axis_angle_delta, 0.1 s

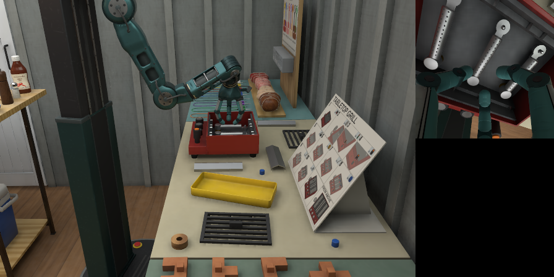R 410 193 110, -3 -4 -100, 20 -98 3, 40, tips 0 -29 153, 24 14 152, -24 14 152. Base. Camera 692 -1187 627, -24 89 -39, 97 25 -3

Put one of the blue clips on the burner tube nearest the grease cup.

position: 0.5 4.3 3.0; rotation: 0.33 -0.48 -0.81 4.5; gripper: 4.0; thumb: 0.0 0.0 -0.1; index: 0.0 0.0 0.0; middle: 0.0 0.0 0.0
base: 0.0 0.0 0.0
